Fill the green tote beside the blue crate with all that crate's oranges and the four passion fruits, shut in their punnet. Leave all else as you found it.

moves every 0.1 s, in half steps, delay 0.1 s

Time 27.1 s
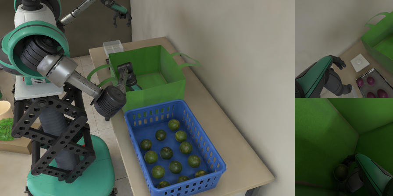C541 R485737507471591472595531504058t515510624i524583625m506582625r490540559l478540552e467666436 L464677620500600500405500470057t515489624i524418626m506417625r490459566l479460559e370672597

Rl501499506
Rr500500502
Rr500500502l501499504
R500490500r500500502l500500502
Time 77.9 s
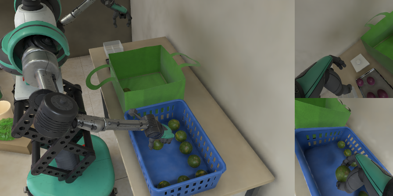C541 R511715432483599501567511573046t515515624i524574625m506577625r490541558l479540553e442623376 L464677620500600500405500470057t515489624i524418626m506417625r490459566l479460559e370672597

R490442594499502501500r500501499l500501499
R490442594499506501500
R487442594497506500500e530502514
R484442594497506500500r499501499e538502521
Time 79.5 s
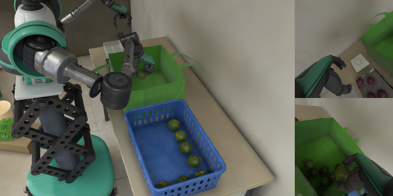C541 R492691514483598491580519557046t515515625i524574625m506577625r490543556l478542551e479637421 L464677620500600500405500470057t515489624i524418626m506417625r490459566l479460559e370672597

R484588562497506500500e506540573
R488594554499504499500
R492596550499504499500
R493600540
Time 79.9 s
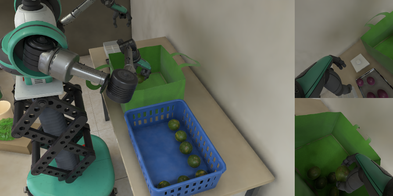C541 R490707526482598489582521554046t515515625i524574625m506577625r490543556l478542551e480644432 L464677620500600500405500470057t515489624i524418626m506417625r490459566l479460559e370672597

R494600533
R497594521e482536538
R498584514t501513498i499494499m500493498e484528529
R500566506t500504500i500498500m500497500
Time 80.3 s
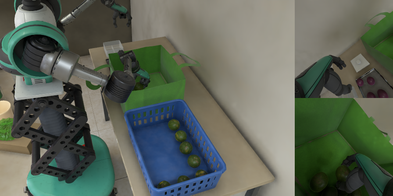C541 R488730534482598489583521552046t515515625i524574625m506577625r490543556l478542551e475654445 L464677620500600500405500470057t515489624i524418626m506417625r490459566l479460559e370672597

R500548500t500499500i500501500m500501500
R500524497t500499500
R500508497499500499500t500499500i500502500m500502500
R500500500t500499500i500502500m500502500
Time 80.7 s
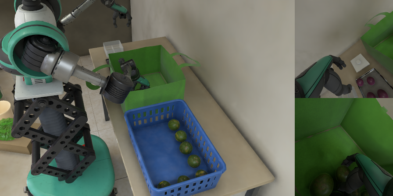C541 R488738535482598489583521553050t515512625i524576626m507579626r490543556l478542551e474657446 L464677620500600500405500470057t515489624i524418626m506417625r490459566l479460559e370672597

Rt500495500i500508500m500505500r500499501l500499501
Rt500494500i500508500m500507500r500500503l500500503
Rt500497500m500505500r500498506l500499504
Rm500502500r500499503l501498506
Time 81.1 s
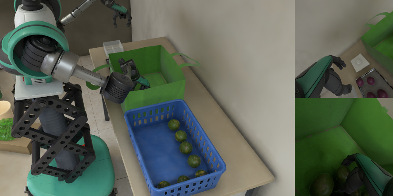C541 R488738535483598488583521552061t515507625i524584626m507585626r490543558l478542553e474657446 L464677620500600500405500470057t515489624i524418626m506417625r490459566l479460559e370672597

R501494499i499501500r500497504
R504464496t500501500r500498504l500499502
R505430491t500497500i500504500m500504500l500500502
R511406483t500495500i500505500m500505500e523458466
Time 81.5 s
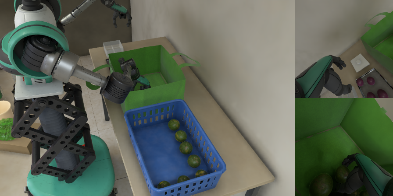C541 R489733534483598488583521552062t515508625i523585626m507585626r490539564l478540558e475655444 L464677620500600500405500470057t515489624i524418626m506417625r490459566l479460559e370672597

R516398474r500501501e525450461
R524396465r500501501e521450454
R527398459r500501501l501499501e516452450
R529400451500498500500e512452443
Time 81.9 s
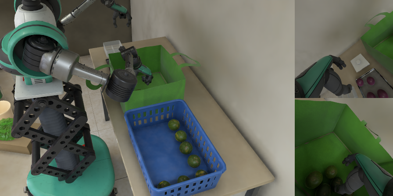C541 R493712528483598489583520552071t515503625i524590626m507590626r490540565l478540559e480644434 L464677620500600500405500470057t515489624i524418626m506417625r490459566l479460559e370672597

R532406445501496499500e506452435
R537414436505490494500
R539422428507484490500
R542440416507480487500
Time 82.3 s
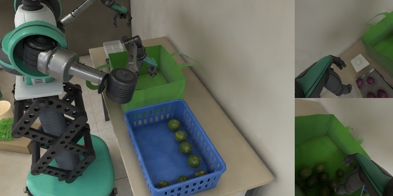C541 R499695518486599490581517556072t515503625i524590626m507590626r490540566l479539560e480637423 L464677620500600500405500470057t515489624i524418626m506417625r490459566l479460559e370672597

R546456409509478484500
R548480403509478484500
R548498400509476481500
R548516400509474481500e434478415
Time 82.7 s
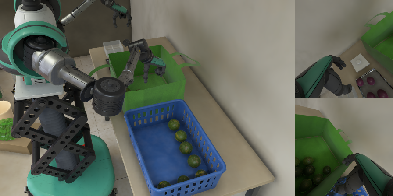C541 R509685499499600495573504569072t515503625i524590626m507590626r490540566l479539560e471631401 L464677620500600500405500470057t515489624i524418626m506417625r490459566l479460559e370672597

R549530402509474481500e438480432
R551540406511476483500e444486446
R550546410511478483500
R550548413509480484500
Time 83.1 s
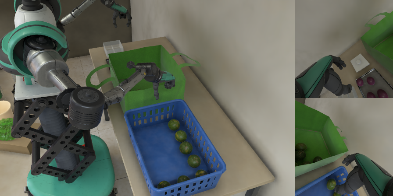C541 R521692477514599505556488582072t515503625i524590626m507590626r490540566l479539560e456627384 L464677620500600500405500470057t515489624i524418626m506417625r490459566l479460559e370672597

R550548416507482487500
R552552417504488490500
R553556418503494494500
R553560421
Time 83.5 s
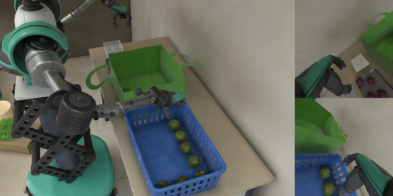C541 R531701461521597511547480586072t515503625i524590626m507590626r490540566l479539560e453628383 L464677620500600500405500470057t515489624i524418626m506417625r490459566l479460559e370672597

R551564427501498499500
R545572436
R537578445
R523554466
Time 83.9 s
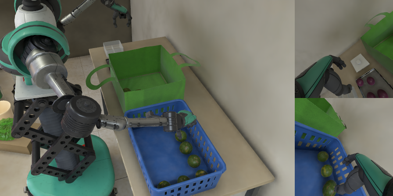C541 R543718444521597512546479586072t515503625i524590626m507590626r490540566l479539560e456639388 L464677620500600500405500470057t515489624i524418626m506417625r490459566l479460559e370672597

R509520487
R501500499
R499498501499500499500
R500502500
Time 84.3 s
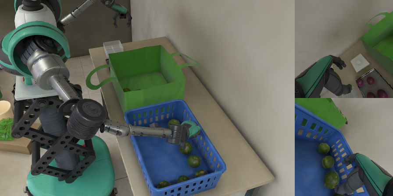C541 R545723441522597512545479587072t515503625i524590626m507590626r490540566l479539560e457641389 L464677620500600500405500470057t515489624i524418626m506417625r490459566l479460559e370672597

R500534500
R499570499
R497574500
R499554499
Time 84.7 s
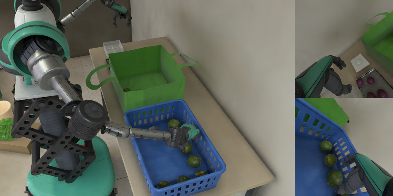C541 R545730441522597512545479587072t515503625i524590626m507590626r490540566l479539560e457645392 L464677620500600500405500470057t515489624i524418626m506417625r490459566l479460559e370672597

R500528500
R500510500
hold
Ri500499500m500498500
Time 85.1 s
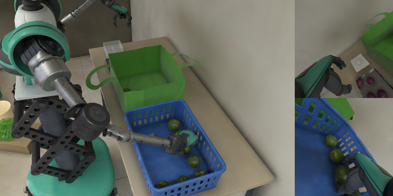C541 R545737441522597512545479587072t515503625i524590626m507590626r490540566l479539560e458651396 L464677620500600500405500470057t515489624i524418626m506417625r490459566l479460559e370672597

Rt500506500i500493500m500492500
Rt500510500i500489500m500488500
Rt500510500i500489500m500488500
Rt500499500i500494500m500495500
Rt500494500i500495500m500500499
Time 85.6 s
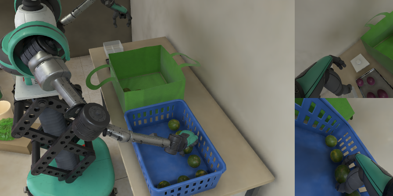C541 R545737441522597512545479587054t515510625i524580626m507580626r490540566l479539560e458651396 L464677620500600500405500470057t515489624i524418626m506417625r490459566l479460559e370672597

Rt500505500i500498500m500497499l500500499
Rt500513499i500495499m500494498r500500497l500500497
Rt501520498i499493499m499491499l501500497
Rt501517498m499492498r500500497
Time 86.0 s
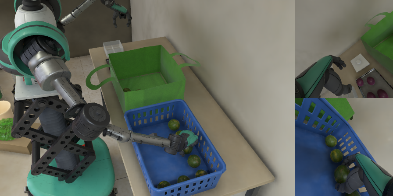C541 R545737441522597512545479587052t515510625i524577625m507577625r490540564l479539558e458651396 L464677620500600500405500470057t515489624i524418626m506417625r490459566l479460559e370672597

R499496501t501518498i499490499m500489498r500500497l501501497
R495476506t500517498i499489499
R492452512i499489498r500500497
R484430526i499491498r500500497l500500498
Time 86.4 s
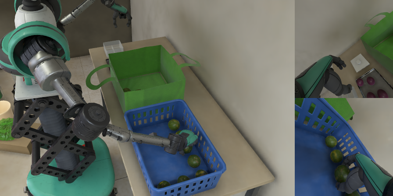C541 R544734442522597512545479587049t516511625i524575626m507576625r490540561l479540555e457647393 L464677620500600500405500470057t515489624i524418626m506417625r490459566l479460559e370672597

R474418544
R466414555t500519498r500501497l500500498
R463416561
R462418565
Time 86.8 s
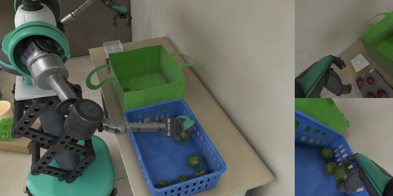C541 R538718451523597512545479587049t515511625i524575625m507575625r490541558l479540553e455635386 L464677620500600500405500470057t515489624i524418626m506417625r490459566l479460559e370672597

R461420570r500501499l500501499
R458424573e503462494
R458428575e504472498
R458430578499500501500r499501499l500501499
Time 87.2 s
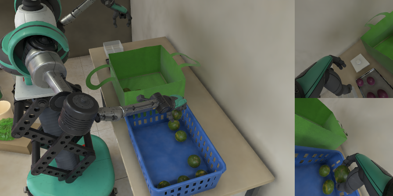C541 R530701466523597512545479587049t515511625i524575625m507575625r490542557l478541552e454627384 L464677620500600500405500470057t515489624i524418626m506417625r490459566l479460559e370672597

R460434580497500503500
R461438584493500505500
R461442589489500506500
R463450596486500509500
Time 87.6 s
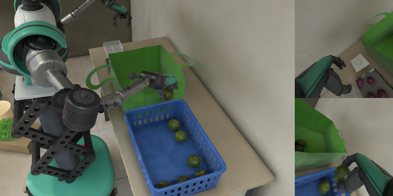C541 R521688483520598508545484588049t515511625i524575625m507575625r490542556l478542551e460627388 L464677620500600500405500470057t515489624i524418626m506417625r490459566l479460559e370672597

R463460599483500509500
R464480605482500511500e572502587
R465502606481500512500
R469532596479500511500
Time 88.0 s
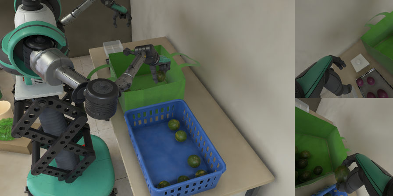C541 R514681501514599497546496589049t515511625i524575625m507575625r490542556l478542551e471628400 L464677620500600500405500470057t515489624i524418626m506417625r490459566l479460559e370672597

R471560582481500509500
R476584562482500508500
R479596546485500508500
R483604533488500508500e506536562
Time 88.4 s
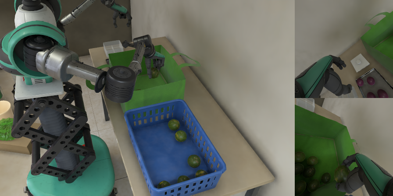C541 R507695519506598481546514588049t515511625i524575625m507575625r490542556l478542551e481635425 L464677620500600500405500470057t515489624i524418626m506417625r490459566l479460559e370672597

R487606523490500505500e499538551
R491608516e492544539
R491608510e487548529
R495598506e485544522
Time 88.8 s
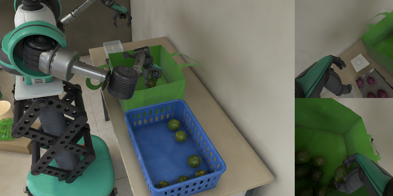C541 R504718524503597475545522587049t515511625i524575625m507575625r490542556l478542551e480644435 L464677620500600500405500470057t515489624i524418626m506417625r490459566l479460559e370672597

R497588500t501515498i500494499m499493498r500501500e485540519
R499568499t500506500i500498500m500497500
R499548499t500499500i500501500m500501500r500499500
R499528499t500499500r500499500
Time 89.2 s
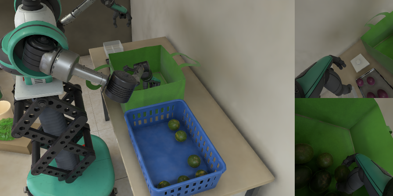C541 R504734525503597475545521587050t515511625i524575625m506576625r490543556l478542551e478650438 L464677620500600500405500470057t515489624i524418626m506417625r490459566l479460559e370672597

Rt500499500i500502500m500502500
Rt500498500i500502500m500502500
Rt500496500i500506500m500506500r500500501l500500501
Rt500494500i500509500m500509500r500500503l500499504
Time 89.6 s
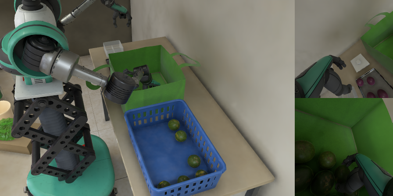C541 R504738525503597475545521587056t515508625i524578625m506579625r490542556l478542551e477652439 L464677620500600500405500470057t515489624i524418626m506417625r490459566l479460559e370672597

Rt500496500r500499503l500499503
Rt500499500r500499507l501498505
Rt500502500r500499505l501500503
Rl500500503
